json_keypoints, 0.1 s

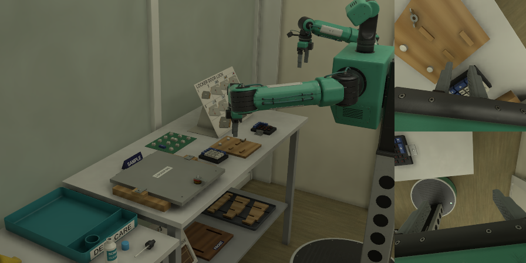R 434 -429 1187, 0 1 -100, 0 -100 -1, 110. L 572 156 967, 0 1 -100, -52 85 0, 27. Base. Camera -286 2186 1887, 43 -82 -38, -89 -46 0
{"right": {"points": [433.8, -430.1, 1306.8, 434.2, -364.4, 1187.1, 434.2, -494.4, 1186.4]}, "left": {"points": [571.5, 155.3, 1086.8, 559.6, 176.2, 966.9, 584.2, 136.2, 966.7]}, "base": [0.0, 0.0, 0.000]}

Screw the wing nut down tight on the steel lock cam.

{"right": {"points": [434.0, -430.5, 1306.8, 434.4, -364.7, 1187.2, 434.5, -494.7, 1186.4]}, "left": {"points": [574.4, 92.2, 1083.3, 561.0, 111.0, 963.3, 589.4, 73.7, 963.4]}}
